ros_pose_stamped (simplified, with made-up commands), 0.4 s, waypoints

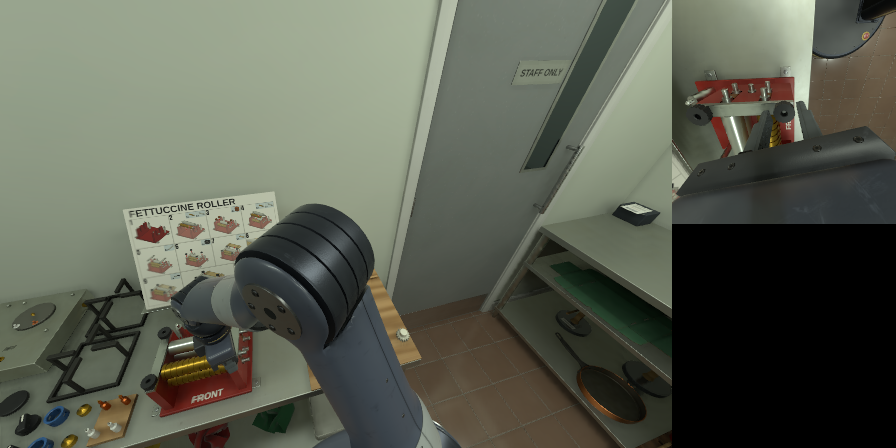R 354 306 150, 0 0 -100, -97 -26 0, 37. Base. Camera 25 133 749, 78 -20 -59, -25 -97 0
pose: {position: {x: 0.3543, y: 0.3063, z: 0.1496}, orientation: {x: 0.792, y: -0.610, z: 0.000, w: 0.001}}
gripper: {position: 0.0371}
base: {forward: 0.0000, left: 0.0000, turn_left: 0.000}

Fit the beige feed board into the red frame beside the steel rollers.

pose: {position: {x: 0.3716, y: 0.2685, z: 0.1664}, orientation: {x: 0.782, y: -0.624, z: 0.000, w: -0.001}}
base: {forward: 0.0001, left: 0.0001, turn_left: 0.000}
